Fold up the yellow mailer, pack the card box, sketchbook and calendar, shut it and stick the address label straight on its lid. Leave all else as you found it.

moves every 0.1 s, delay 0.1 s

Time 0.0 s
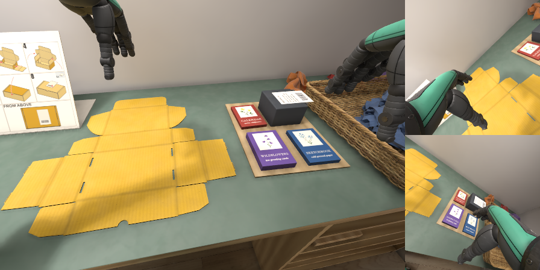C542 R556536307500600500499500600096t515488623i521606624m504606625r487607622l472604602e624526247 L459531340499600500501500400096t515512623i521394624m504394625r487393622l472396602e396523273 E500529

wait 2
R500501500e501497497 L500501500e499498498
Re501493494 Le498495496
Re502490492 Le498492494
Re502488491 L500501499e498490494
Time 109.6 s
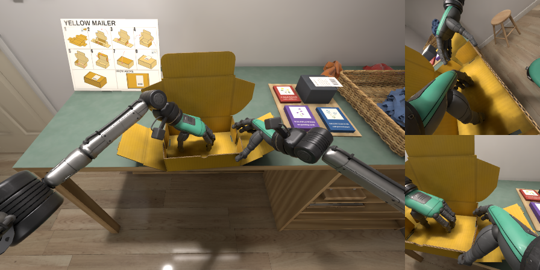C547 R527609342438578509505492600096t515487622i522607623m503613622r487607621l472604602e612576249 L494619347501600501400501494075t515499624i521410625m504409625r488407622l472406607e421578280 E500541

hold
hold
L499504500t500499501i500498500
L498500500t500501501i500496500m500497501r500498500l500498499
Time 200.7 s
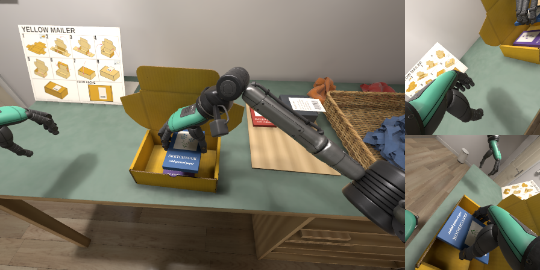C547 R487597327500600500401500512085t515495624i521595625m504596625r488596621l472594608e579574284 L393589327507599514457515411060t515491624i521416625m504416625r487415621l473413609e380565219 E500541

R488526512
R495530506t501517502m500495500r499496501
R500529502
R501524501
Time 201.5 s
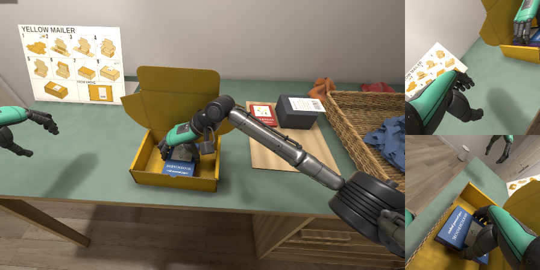C548 R483616331500600500401500512085t516495624i521595625m504596625r487596622l472594608e574580281 L393589327507599514457515411060t515491624i521416625m504416625r487415621l473413609e380565219 E500541

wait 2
Rt499508501i500495501m500497500r500499500
Rt499500500i500499500m500499500r500499500
Rt500499500i500501500m500501500r500501500l500501500
Rt500499500i500502500m500502500r500502500l500502499
Rt500499500i500503500m500503500r500503500l500503499
Rt500498500i500503500m500503500r500503500l500504498
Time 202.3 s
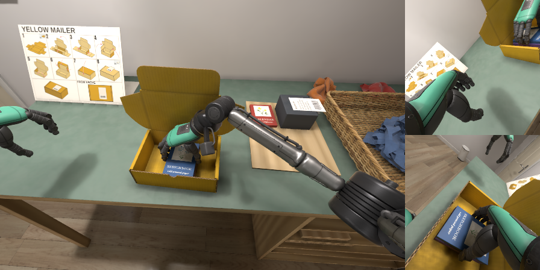C548 R483616331500600500401500512089t516493624i521597625m504597625r487597622l472593608e574580281 L393589327507599514457515411060t515491624i521416625m504416625r487415621l473413609e380565219 E500541

Rt500493498i500506499m500509500r500507500l499510495
Rt500491497i500511497m500512498r500512498l500509495
R500500499t500494497l500507496
Rl500506496
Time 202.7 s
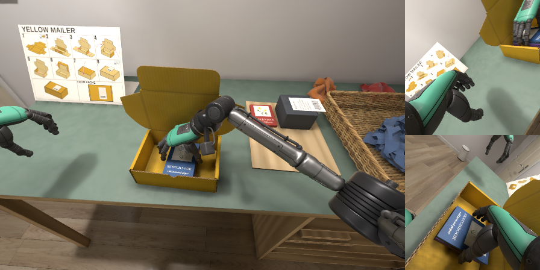C548 R483616331500600500401500512096t515487622i521604624m504606625r487605621l472602603e574580281 L393589327507599514457515411060t515491624i521416625m504416625r487415621l473413609e380565219 E500541

hold
hold
hold
hold
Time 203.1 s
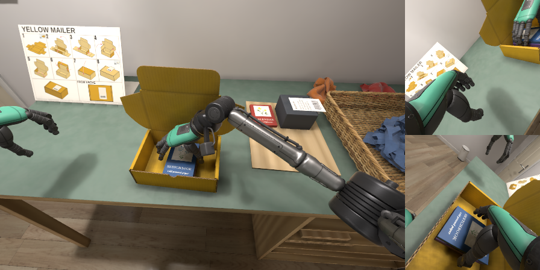C548 R483616331500600500401500512096t515484621i521610622m504611623r487610620l472608600e574580281 L393589327507599514457515411060t515491624i521416625m504416625r487415621l473413609e380565219 E500541

R500481500t500494497i500506496m500505496r500506496l500505496
R501462499t500490494i500509493m500510493r501507495l500510492
R506455494t500485491i500518487m500516488r501516489l498513488
R514459489500501500500t500485489i500511491m500511492r501512491l498510490
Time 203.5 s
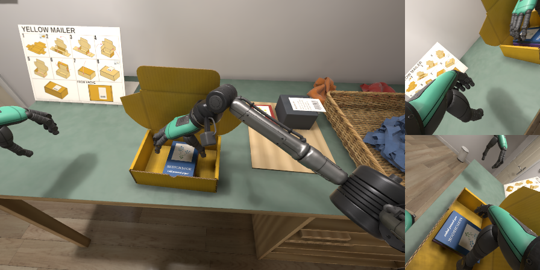C548 R484606331500600500401500512096t515477617i521616618m504618618r487616616l472615594e574578283 L393589327507599514457515411060t515491624i521416625m504416625r487415621l473413609e380565219 E500541

R530469485500503500500t500490492i500510492m500510492
R543480483499506500500r500506494e540494484
R552491485499509499500t500498497i500504497l499504496
R555497489499511499500
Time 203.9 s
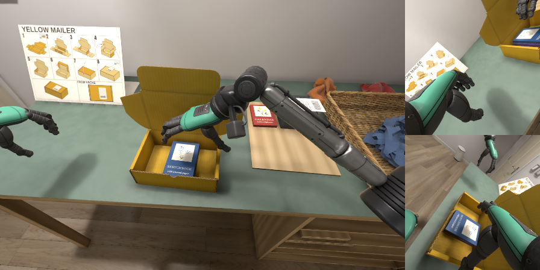C547 R498594325500600501402499519096t515464608i521629608m504630609r488629606l471621588e586574280 L393589327507599514457515411060t515491624i521416625m504416625r487415621l473413609e380566219 E500541

R555500492499512500500l499504495
R555500493499512500500
R555500493499512499500
R556499493499512499500
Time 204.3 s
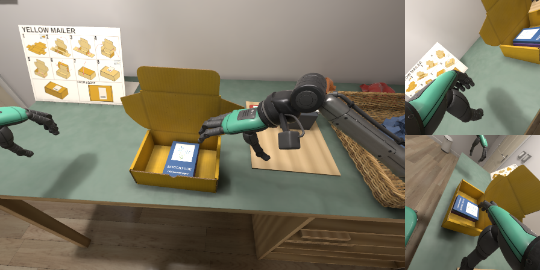C547 R522594322499600500407499536096t515463606i521630607m504630608r488631604l469625583e605571266 L393589327507599514457515411060t515491624i521416625m504416625r487415621l473413609e380566219 E500541

R555499495499513499500
R553500499499515499500
R547500514500519500500
R539499531500522500500
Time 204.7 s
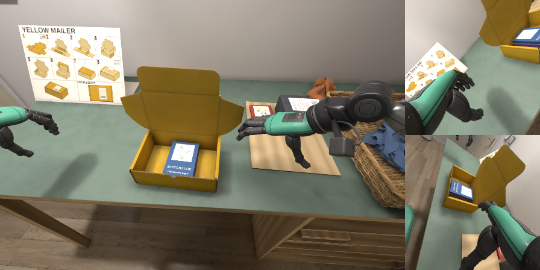C547 R545593321500600500417500555096t515463606i521630607m504630608r488631604l469625583e620560249 L393589327507599514457515411060t515491624i521416625m504416625r487415621l473413609e380566219 E500541

R526499545499523500500
R514499553500523500500
R506499556500523499500
R504499556500523499500
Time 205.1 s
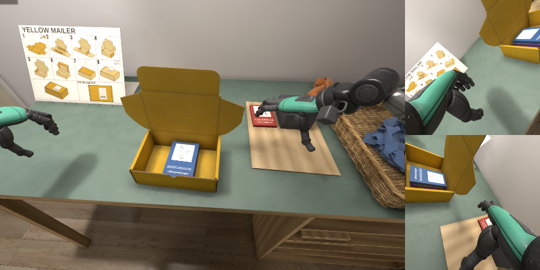C547 R555593341499600500440500580096t515463606i521630607m504630608r488631604l469625583e619561252 L393589327507599514457515411060t515491624i521416625m504416625r487415621l473413609e380566219 E500541

R504499556501523500500
R504499557501523500500
R504499557501523499500
R503500557501523499500
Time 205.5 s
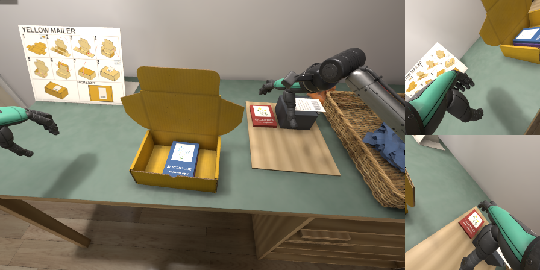C547 R557593365499600499471501596096t515463606i521630607m504630608r488631604l469625583e606567268 L393589327507599514457515411060t515491624i521416625m504416625r487415621l473413609e380566219 E500541

R503504556501522500500
R502511552501521500500
R500528536501515499500
R499540519501507498500
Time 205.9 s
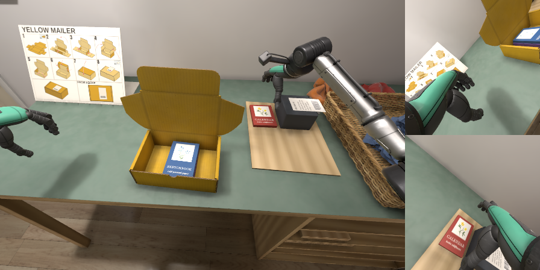C547 R559597387499600499502501600096t515463606i521630607m504630608r488631604l469625583e591565284 L393589327507599514457515411060t515491624i521416625m504416625r487415621l473413609e380566219 E500541

R499530507501503499500e494506501
Re500501500
hold
hold
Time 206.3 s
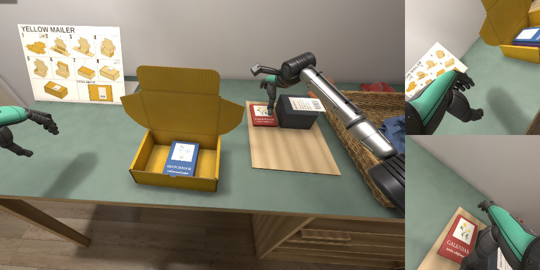C548 R559606390499600499507501600096t515463606i521630607m504630608r488631604l469625583e586566285 L393589327507599514457515411060t515491624i521416625m504416625r487415621l473413609e380566219 E500541

hold
hold
R499501500
hold
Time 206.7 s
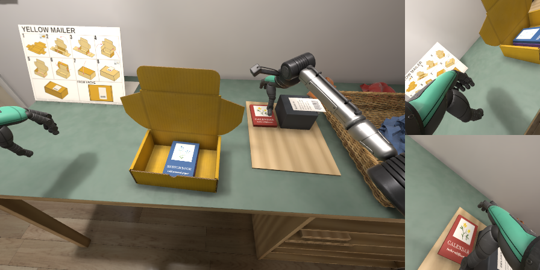C548 R559606390500600500506500600096t515463606i521630607m504630608r488631604l469625583e586566285 L393589327507599514457515411060t515491624i521416625m504416625r487415621l473413609e380565219 E500541

hold
hold
R500514501500499500500
R500527501500498500500
R500529501500498500500
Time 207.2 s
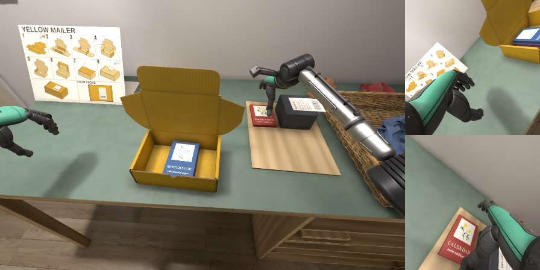C547 R559609390500600500506500600096t515463606i521630607m504630608r488631604l469625583e586567285 L393589327507599514457515411060t515491624i521416625m504416625r487415621l473413609e380565219 E500541

R501523501
R501520500
R500517500
R500510500
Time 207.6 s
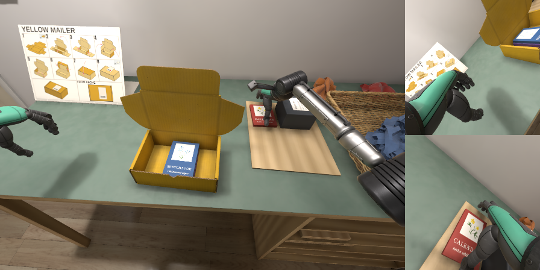C548 R559619390500600499504501600096t515463606i521630607m504630608r488631604l469625583e583570285 L393589327507599514457515411060t515491624i521416625m504416625r487415621l473413609e380565219 E500541

hold
hold
R500500499
Rt500503503i500497503m500497503r500497503l501498503
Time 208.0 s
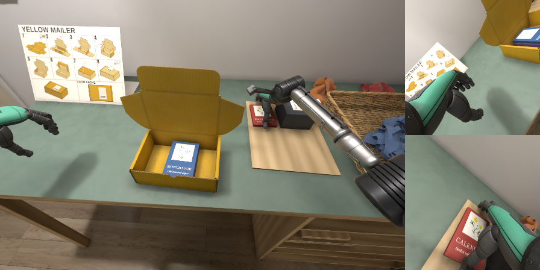C548 R559622390500600500504500600096t515463606i521630607m504630608r488631604l469625583e583571284 L393589327507599514457515411060t515491624i521416625m504416625r487415621l473413609e380565219 E500541

Rt500509507i500491507m500491507r500492508l502493508
Rt500512510i500487510m500488510r500489510l502490511
Rt500510508i500487510m500488509r500488509l502490510
Rt500507505i500488508m500488508r500487509l501490509
